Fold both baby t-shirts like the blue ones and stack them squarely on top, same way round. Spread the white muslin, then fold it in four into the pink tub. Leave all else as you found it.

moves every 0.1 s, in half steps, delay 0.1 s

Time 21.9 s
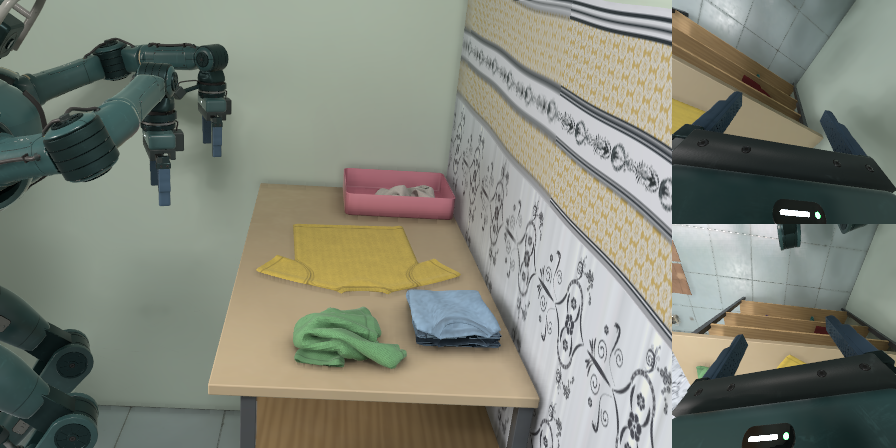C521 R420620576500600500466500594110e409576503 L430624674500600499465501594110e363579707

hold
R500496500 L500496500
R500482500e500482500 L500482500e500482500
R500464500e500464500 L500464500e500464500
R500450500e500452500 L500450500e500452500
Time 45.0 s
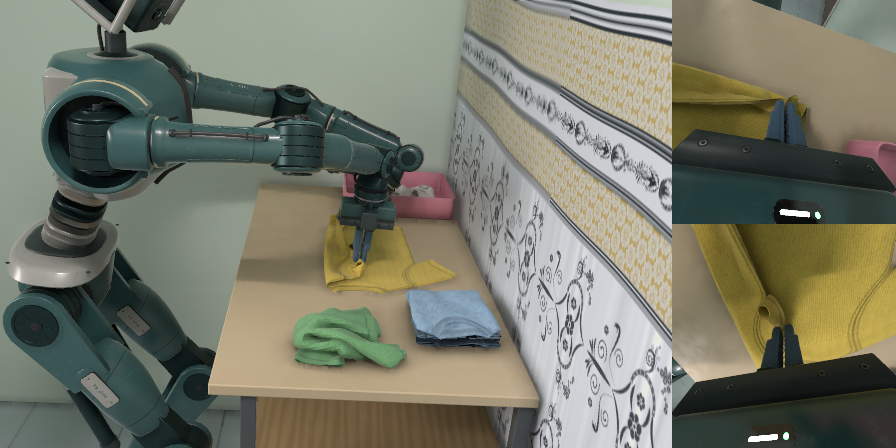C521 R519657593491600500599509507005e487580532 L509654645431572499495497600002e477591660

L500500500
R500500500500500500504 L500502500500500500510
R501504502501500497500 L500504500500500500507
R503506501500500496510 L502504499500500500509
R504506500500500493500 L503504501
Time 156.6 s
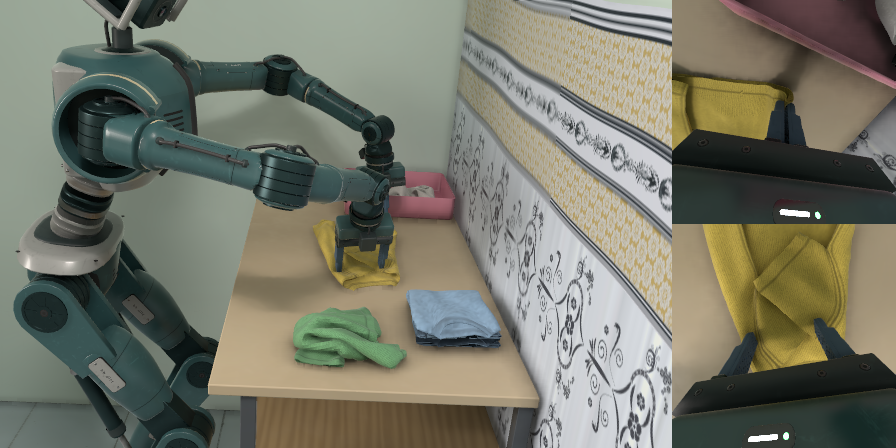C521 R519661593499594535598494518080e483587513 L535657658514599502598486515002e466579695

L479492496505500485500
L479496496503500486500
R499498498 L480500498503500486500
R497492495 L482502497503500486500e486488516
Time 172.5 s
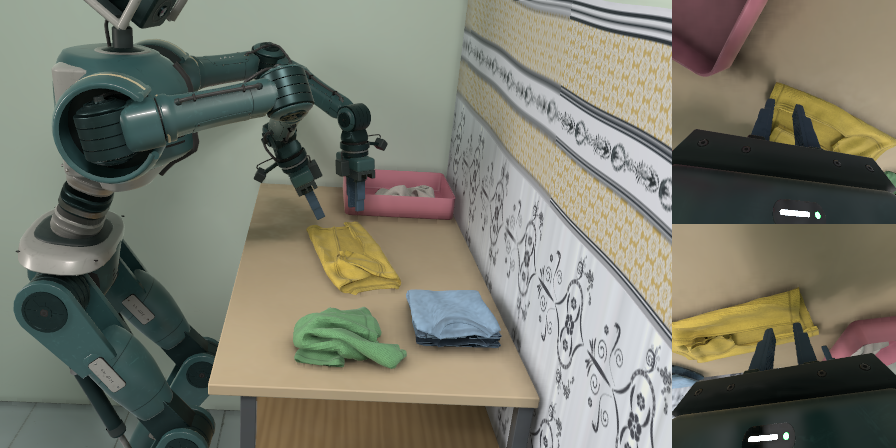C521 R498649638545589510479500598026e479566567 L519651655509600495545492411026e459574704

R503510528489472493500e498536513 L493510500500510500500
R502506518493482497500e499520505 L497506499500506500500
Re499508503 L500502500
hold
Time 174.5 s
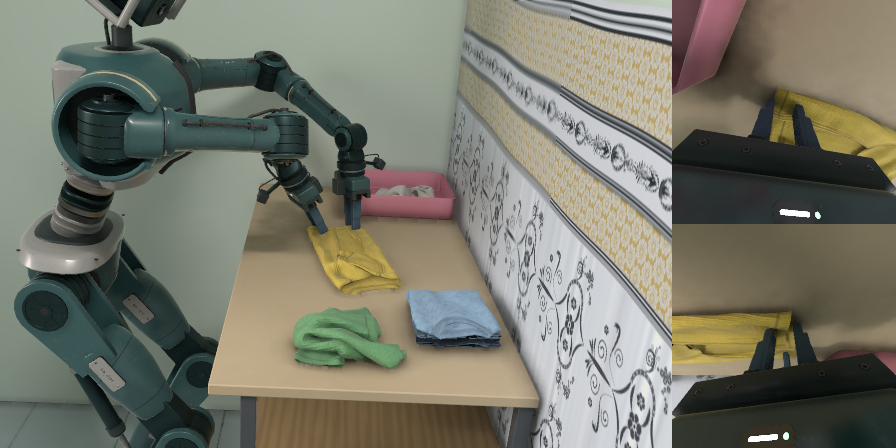C521 R499661644546588511462508592026e479585568 L518662655509599495539492408026e460579703

hold
R500504500500500500496 L500504500500500500495
R499504498
R501504497498500501490 L501504497498502501496
R502504496 L501504497
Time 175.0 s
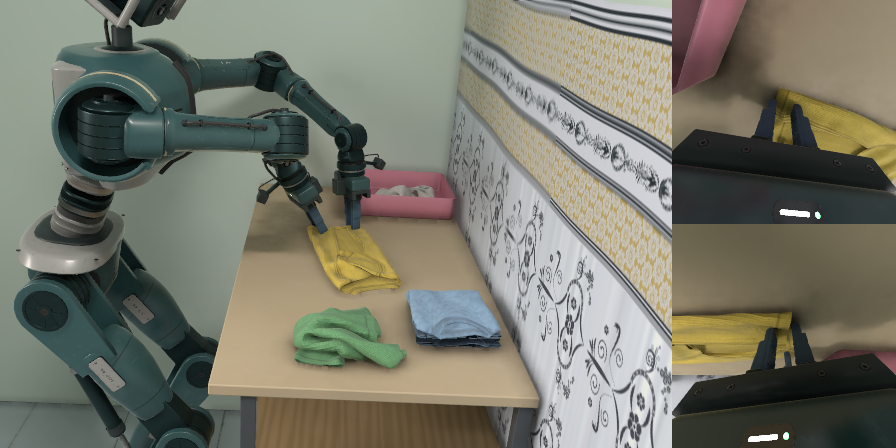C521 R499661644547588512462508592022e479585568 L518662655509599495539492408021e460579703

R502504496500500500497 L501504497500500500495
L501504497
R501504495500500500496 L501504495500500500496
hold
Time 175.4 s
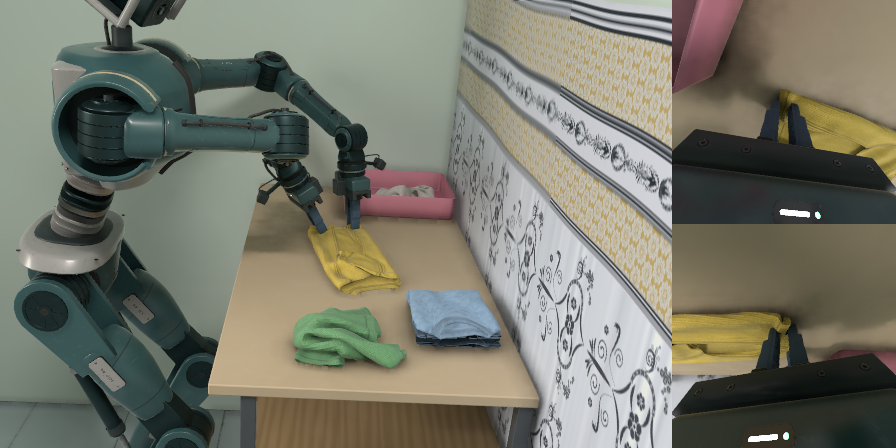C521 R499661643547588511462508592013e480585568 L518662654509599494538491408013e460579703

R502504496498500501497 L501504497500500500497
R502504496 L501504497
R501504495 L500506496
R503504493 L501506495
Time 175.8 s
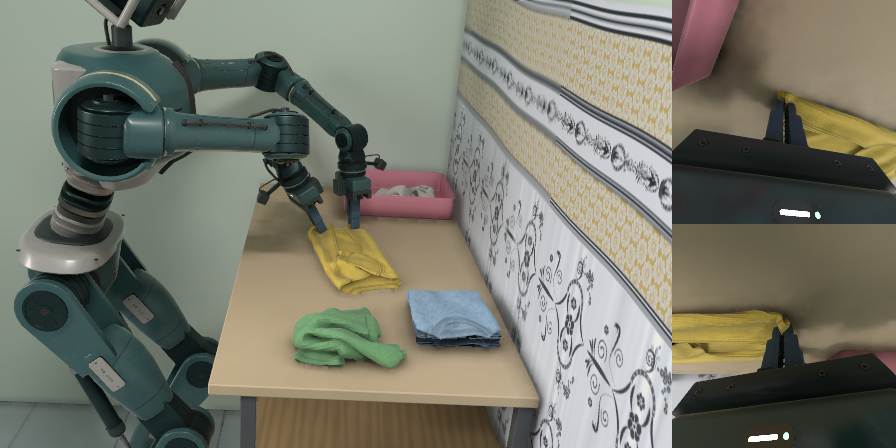C521 R499661643547588511462509592004e480585568 L518662654509599494538491408004e461579702

hold
R502504496
hold
hold
hold
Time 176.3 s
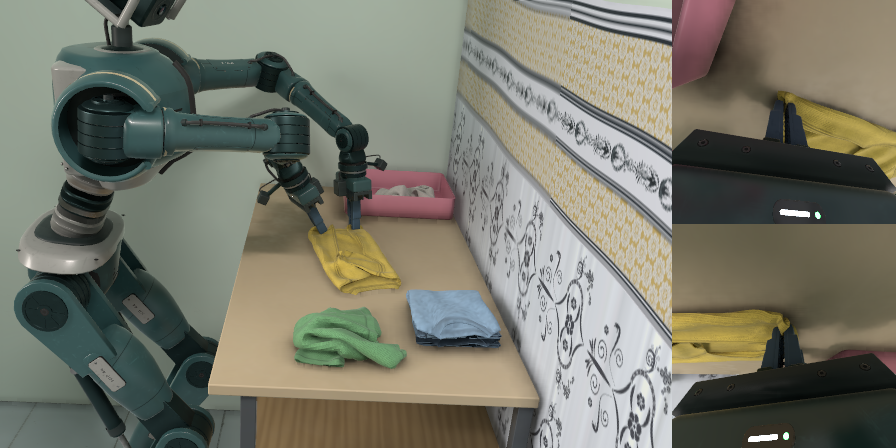C521 R500661642547588511462509592004e480585567 L519662653509599495538491408004e461579702

R502488492503500501500 L500488493501500502500
R503470486505500501500 L502472485504500502500
R505460481507500503500 L505460478505502501500
R504460479505502501500 L504458479507502500500
R504462479505502501500 L505460478507502500500
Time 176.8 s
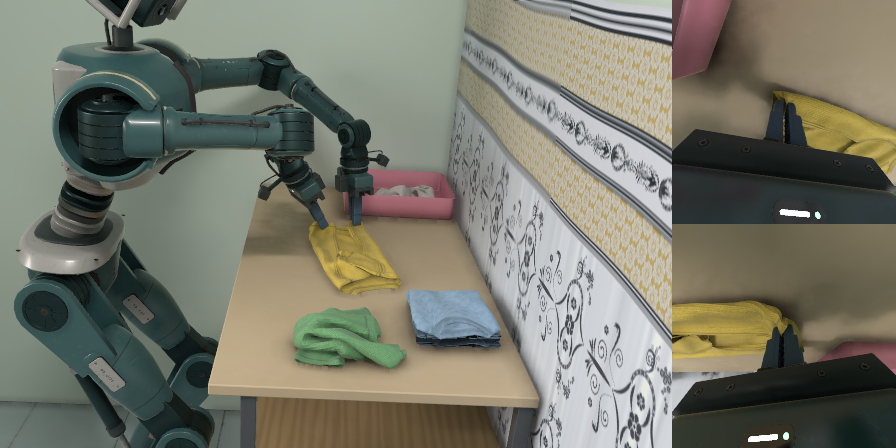C521 R500656639546588513462506592004e482581563 L519658650508600497538494408004e463577700

R504464479505502501500 L507464477505500501500
R504468476505500501500 L506466475505500501500e516478476
R505470474505500501500 L505468474507502503500e519476470
R504472472508502502500 L506470471508502502500
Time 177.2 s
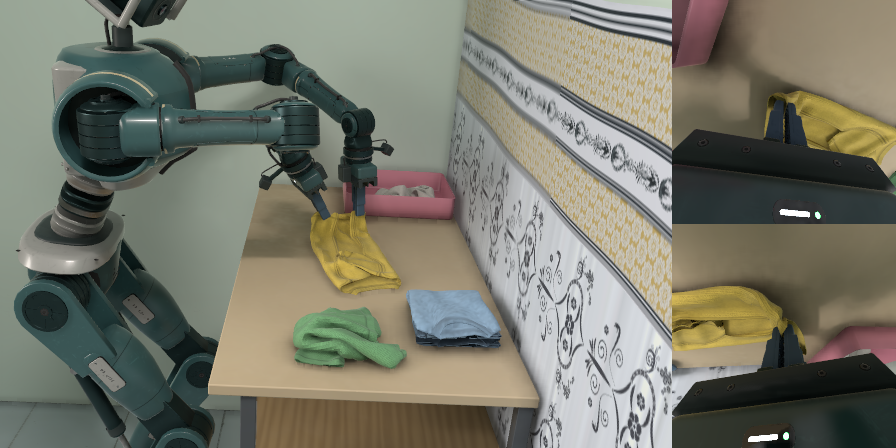C521 R501649635546587517463502593004e484577555 L520650646507600501538498407004e466573696

R506470471511504503500 L507472470510502501500
R507472470511502503500 L506474468510502501500
R506476468511502503500 L507474465510502501500
R507476465511502503500 L508476463510502501500
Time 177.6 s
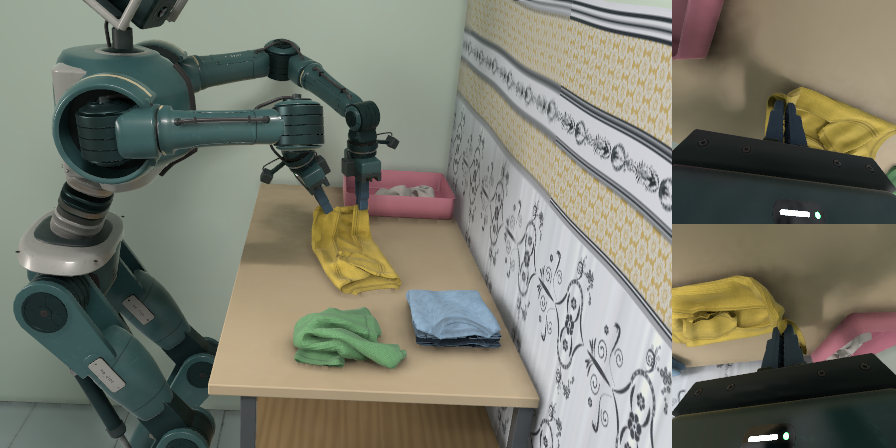C521 R502643629544587522464495593004e486574545 L522644639506600507536505407004e470569689

R508476463509504504500 L508476460510504501500
R509476462509504504500 L509478457510504501500
R508480460511502503500 L509478457510502501500
R509480457511502503500 L510480454510502501500
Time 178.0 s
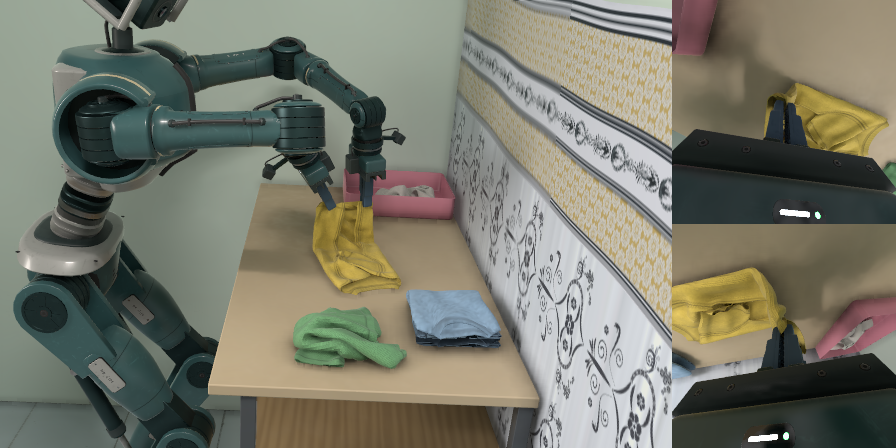C521 R504637621543586528466487593004e486572534 L523639631506599514534512407004e474567679

R511482456511502503500 L510480452510502501500e516486438
R510482454511502503500 L509482450510504501500
R509486457510502501500 L509486453509502499500
R507490470505502501500 L506492468
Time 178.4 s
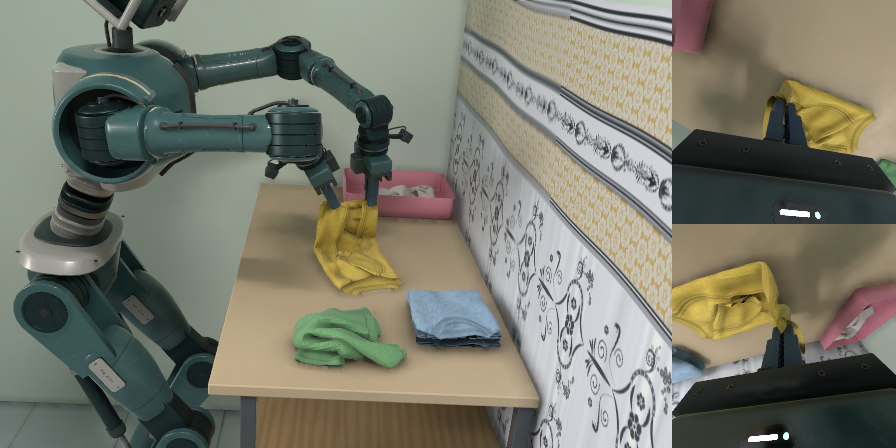C521 R506633611542584535468478592004e484571517 L526634620505597522532519407004e478565664

hold
L500500500
hold
L500500500501502502500
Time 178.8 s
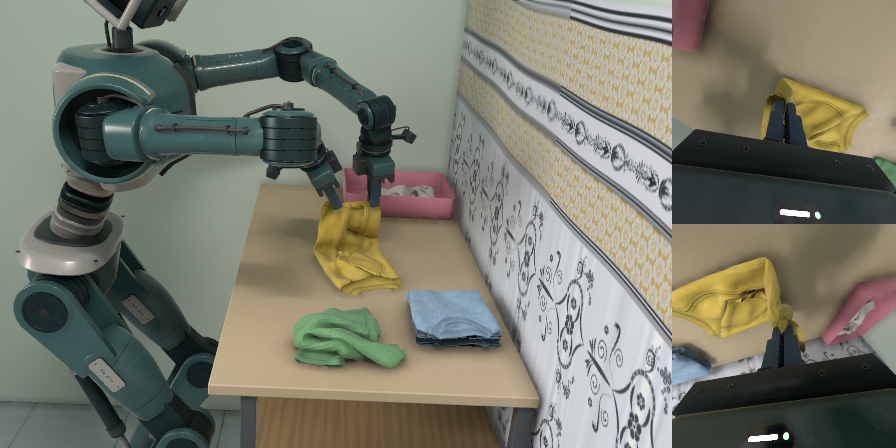C521 R506632608542583536469476592004e483571515 L526634617505597523532520407004e478565662

R501502502 L501500502 B500499500
R500502504 L500500504500500500500 B500498500
R500500507 L501500509 B500496500
R499500510 L500500512 B500495500
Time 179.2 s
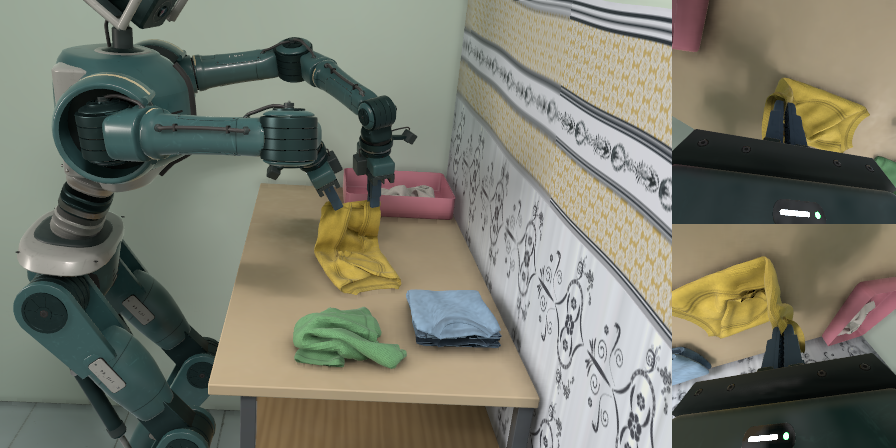C521 R506632608542583536469476592004e484571516 L526634617505597524531521407004e478565662

R499500514 L499500514 B499493500
R500500519 L500500516 B499492500
R499498522502500499500 L501500521 B499490500
R499500522 L499500522 B500489500
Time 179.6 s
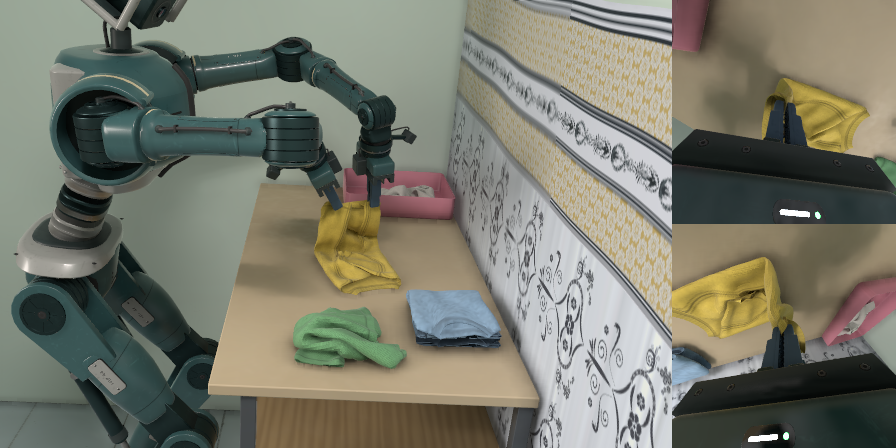C521 R506632609542583536469476592004e484572516 L526634617505597524531521407004e478565662

R500500523 L500500526 B500488500
R501500528 L501500528 B500487500
R500500531 L502500529 B499486500
R498500532 L500500531e492490521 B499484500
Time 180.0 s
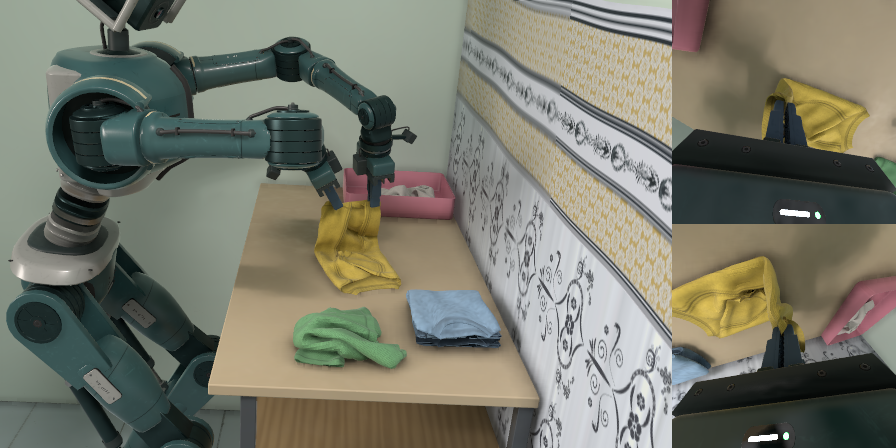C521 R507632609542583536469476592004e485572516 L526634618505597524531521407004e477565662

R498500532 L500498531e491494524 B499484500
R499500533 L499498533e491496527 B499483500
R500500535 L500502535e491498527 B499483500
R500500535 L501502537 B499483500
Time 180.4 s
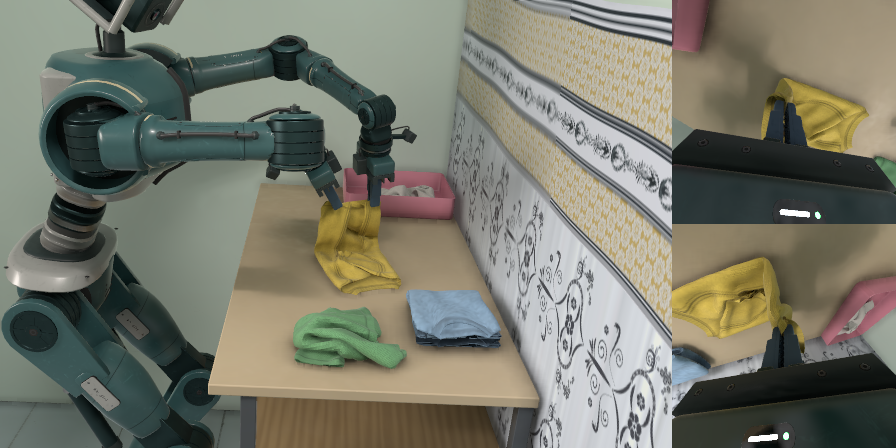C521 R506632609542583536469476592004e486572516 L526634617505597524531521407004e475564660

R499500536 L500500535 B499483500
R499500536 L500500535 B499483500
R500500535 L499500536 B499483500
R501500532 L499500533 B499483500
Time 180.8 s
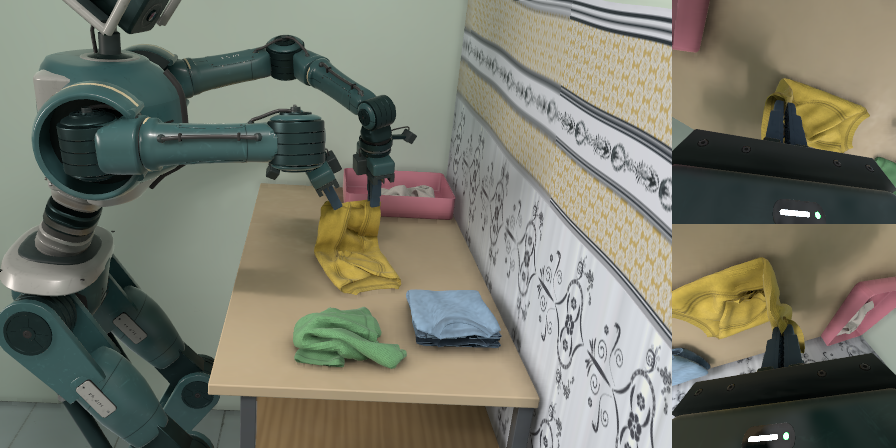C521 R506632609542583536469476592004e486573516 L526634618505597524531521407004e473563658

R499498533 L499500533 B499483500
R498498532 L501500532 B499484500
R500500531 L500500531 B499485500
R501500528 L501500528 B500487500
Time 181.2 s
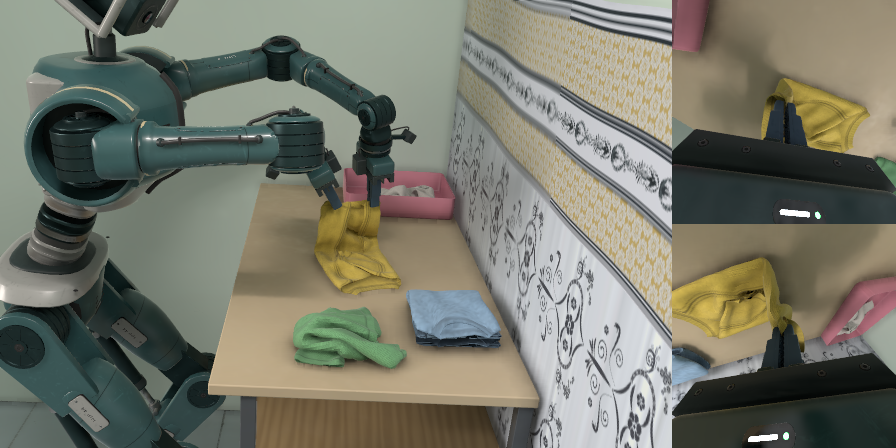C521 R506632609542583536469476592004e486574516 L526634618505597524531521407004e470564656

R500500526 L501500525 B500488501
R500500523 L500500523 B500488500
R498500520 L499500522 B499489500
R499500517 L499498517 B499491500
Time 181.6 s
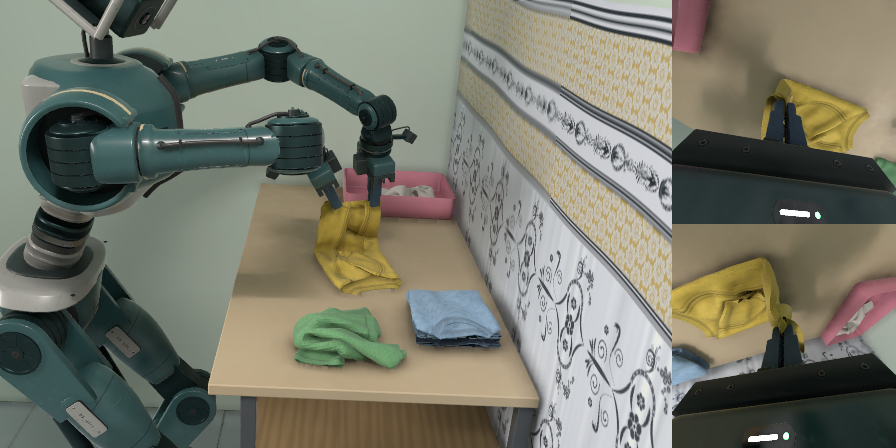C521 R506632609542583536469476592004e485574516 L526634618505597524531521407004e469564654

R499500514 L499500514e494492506 B499493500
R499500514 L500500512 B500494500
R501500509 L501500509 B500496500
R500500504 B500497500
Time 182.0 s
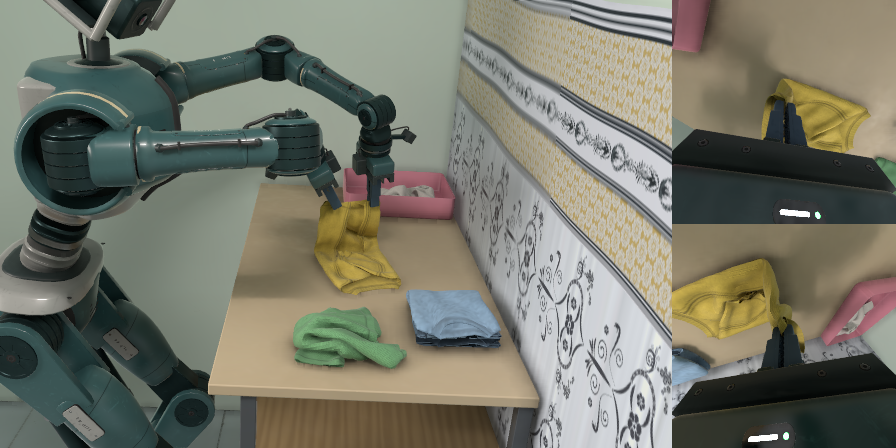C521 R506632609542583536469476592004e485574516 L526634618505597524531521407004e468563653

hold
hold
R500500500
hold
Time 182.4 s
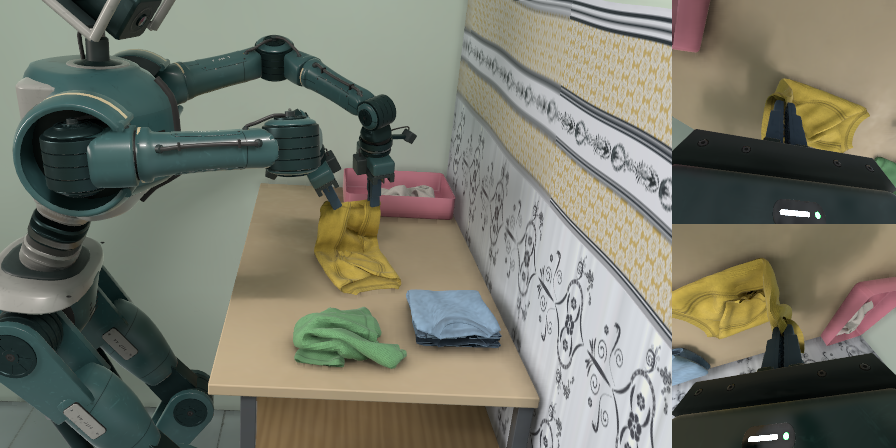C521 R506632609542583536469476592004e485574516 L526634618505597524531521407004e468563652

hold
L500500500
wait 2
R504504484507502500500 L506504482507502500500
R510508466515504502500 L509508464515502502500
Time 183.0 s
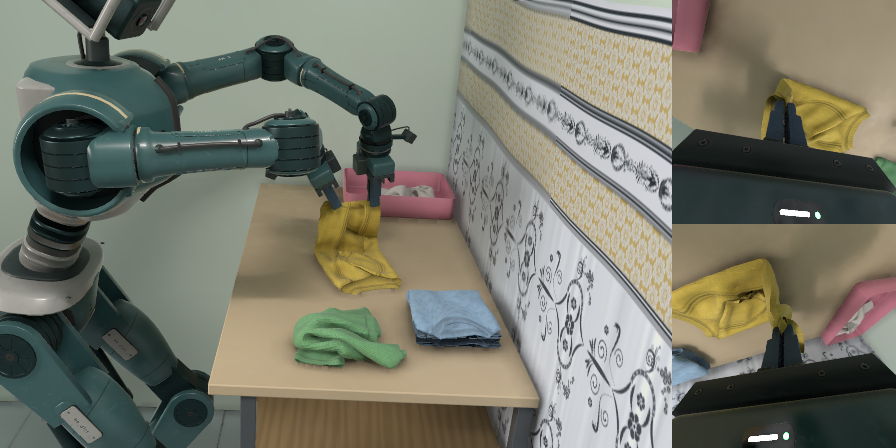C521 R506632609542583536469476592004e485574516 L526634618505597524531521407004e468563652

R513510457518504503500 L511510453518504503500
R513510459518504503500 L512510458518504503500
R510512466518504503500 L511510460517504501500
R511514465518504503500 L509512462517504501500
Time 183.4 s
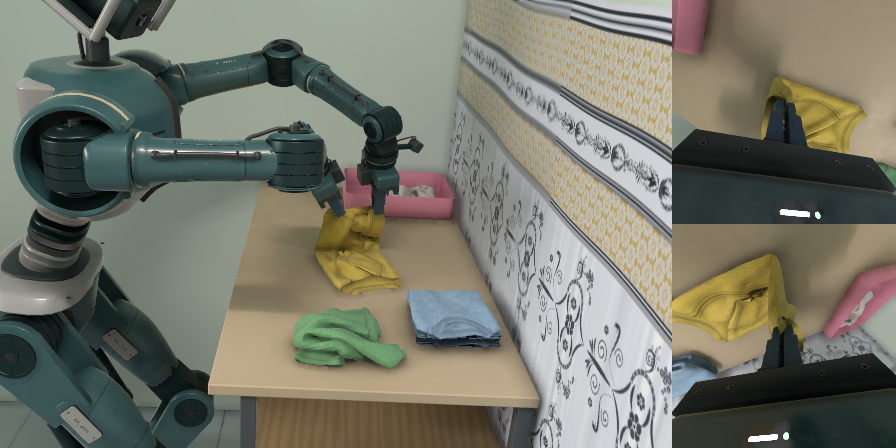C521 R508634602542579544471465589004e487578504 L528636610504594535529532410004e473564641

R511514465518504503500 L510514463518504503500
R509514469518504503500 L510514466518502503500
R508514471518502503500 L509516469517502501500
R508516471515502502500 L508516471514504501500
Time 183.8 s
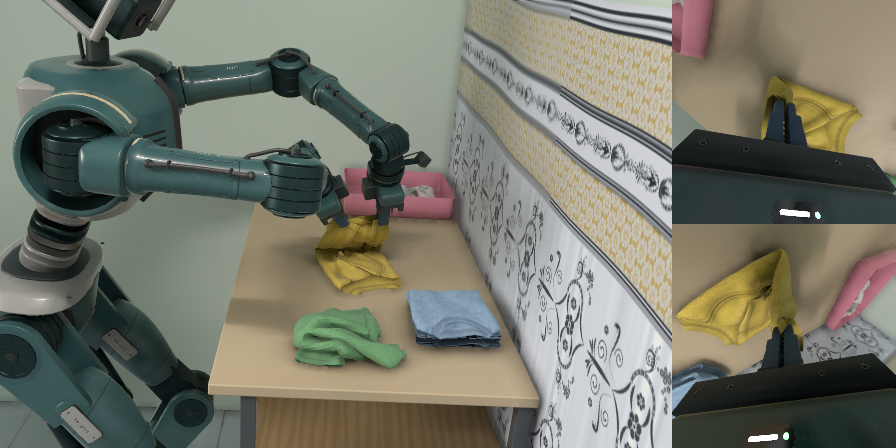C521 R510637595542573553475453585003e486583492 L530638602503589546526544414004e478567628

R508518474515504502500 L508516471515504502500
R506518475515504502500 L508518471515504502500
R508520474515502502500 L507520473514502501500
R506522475515502502500 L508522474513502502500
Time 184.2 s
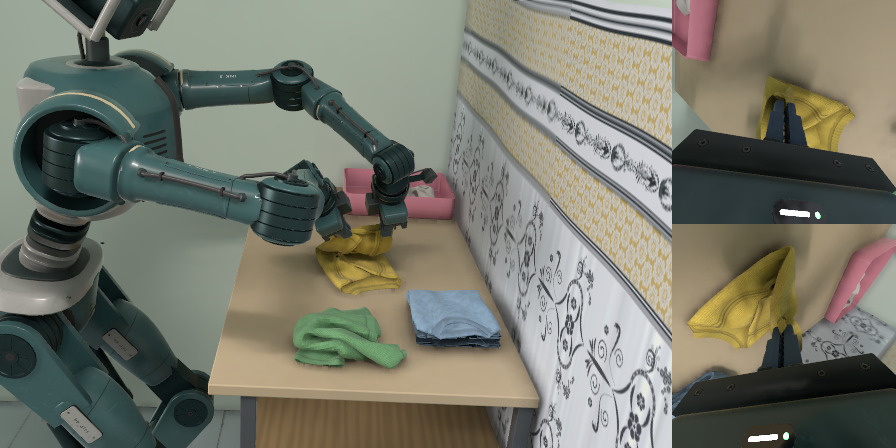C521 R512641588542567561478442578003e484591480 L532642595503582557523555419004e480573613

R505522478515502502500 L508522474514504503500
R506522480516504504500 L507524477515504502500
R507524481516504504500 L506524480514504501500
R506524482514502503500 L506524482513502502500
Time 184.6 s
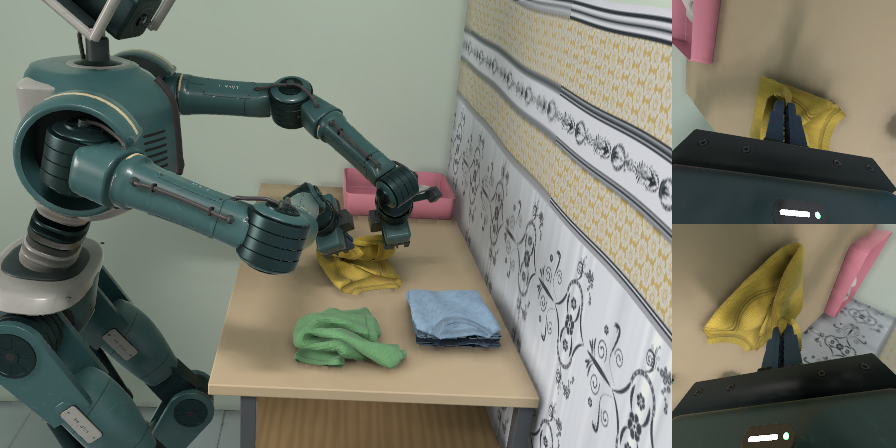C521 R513645584542561567480434573003e481597475 L533646591503577564520562424004e480578604

R503516489508502502500 L503516489508502502500
L501506495
hold
hold
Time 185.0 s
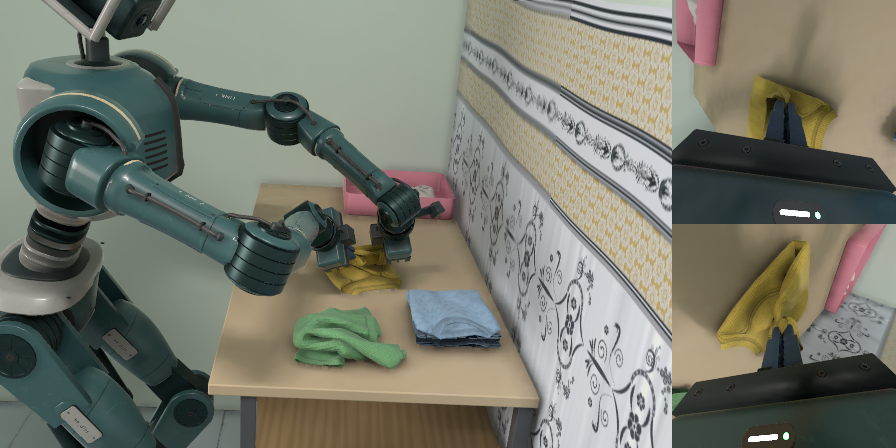C521 R514649582542557570483429568003e478602471 L534650588503573568519567428004e479583597

hold
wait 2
R501498502
hold
hold
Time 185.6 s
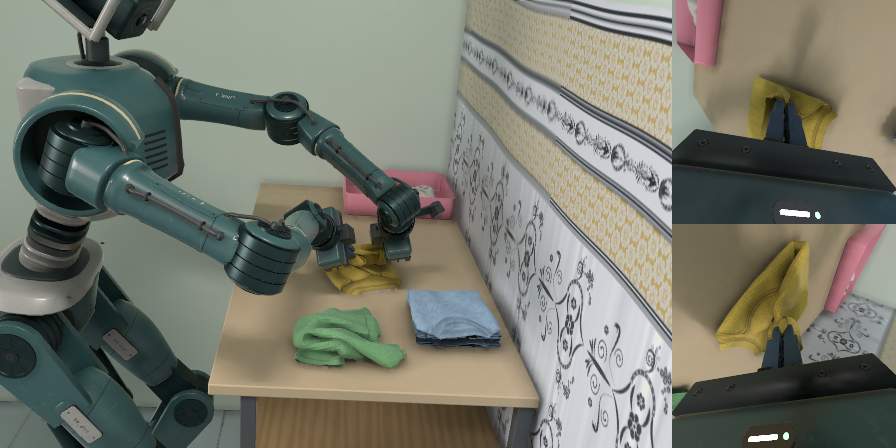C521 R514648582542557570482429568003e478602471 L534650588504573568518567428004e479583597

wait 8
R500502500
R501506497 L500506496
R502512492 L500512493
R504512491 L501514490
R502510492500500500506 L502510492500500500505
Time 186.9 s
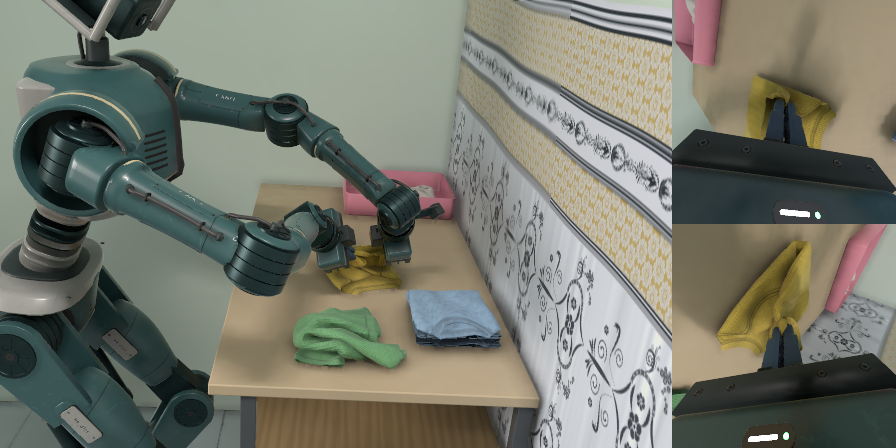C521 R514649581542557570482429569003e478602471 L534651588503573568518567428004e478584596

R501506495 L501506495
R501504495500500500511 L501504497500500500512
R501504497 L500502496
R501504497500500500509 L501502497500500500509
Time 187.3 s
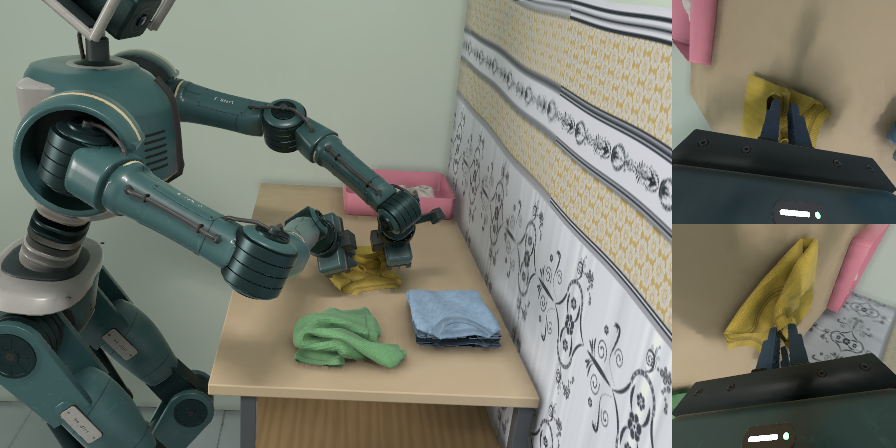C521 R514651580542557570482429569017e477603470 L534652587503573568518567428016e478586594

R501502497 L502500496
R501500495 L502500496
R499498494 L502498492
R499496491 L501498490
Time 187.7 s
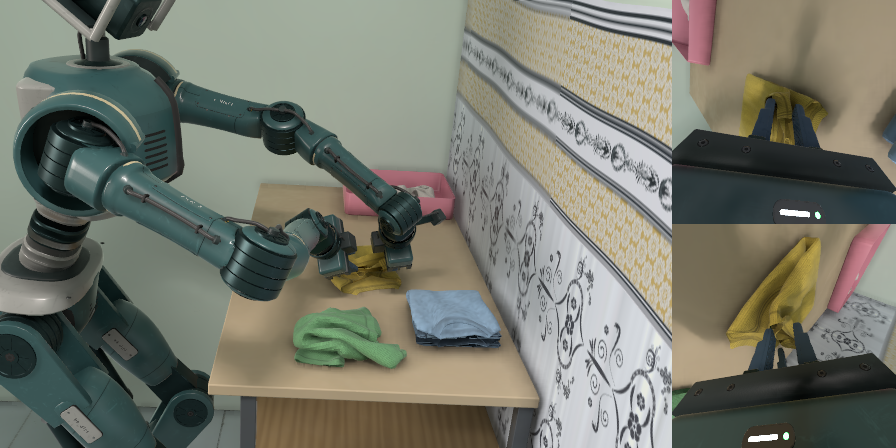C521 R515651579542557570482429569026e477603470 L535653586503573568518567428025e477587592

R497494488 L502494485
R495490484 L503492482
R495488480 L505490481
R494486478 L506488482
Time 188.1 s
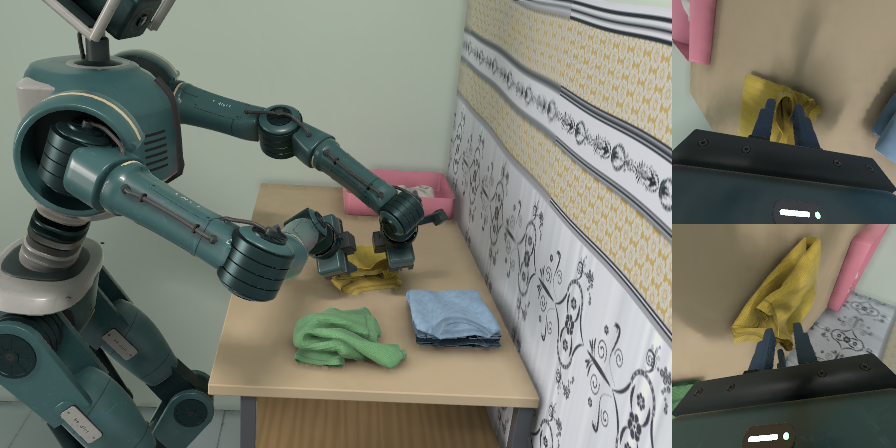C521 R514650577542557570482429568026e476602467 L535651583503573568518567428025e476588588

R494486478 L503486486
R493486481 L502488492499498498500
R491486482494504506500 L501488497489492493500
R490486483489510509500 L500486504476486491500
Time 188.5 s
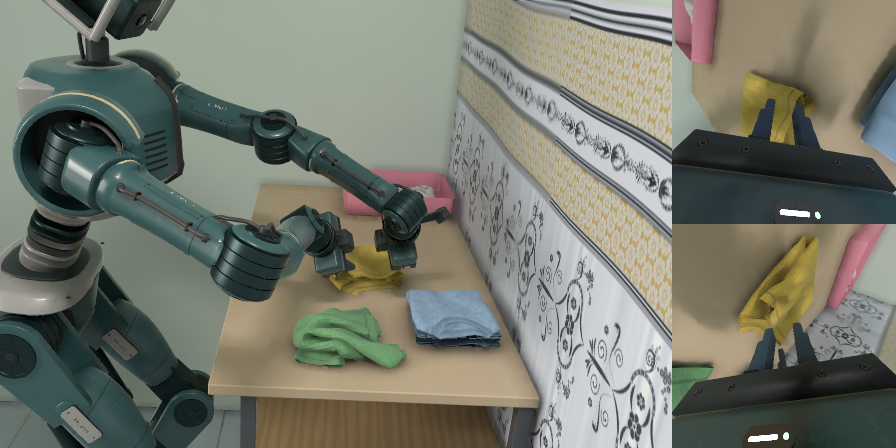C521 R513647573543557570482429568026e475600463 L536649580503573568519566428025e474589583

R489484486486512511500 L500480512469484488500
R486482485487512513500 L498480515468482489503
R486480485487512513500 L496478521468482489500
R485480483487512513503e511460507 L497478525468482489500
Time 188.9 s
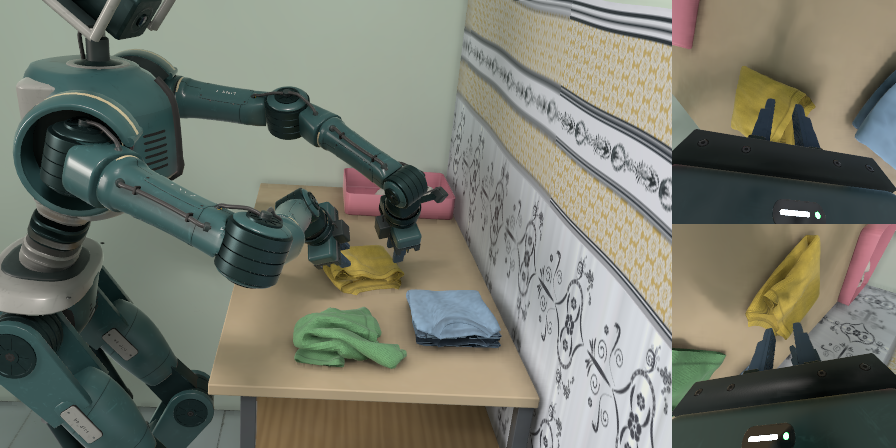C521 R510644569543566562493434575026e476594462 L536645582503584553532550419028e479580600

R482478485487512513500e511462510 L497476530469482488500e499478602
R481478484487512513500 L496474535469482488500e497482598
R479476485487512513500 L496474540469482491500
R479476485485512514500 L495470545468482489500
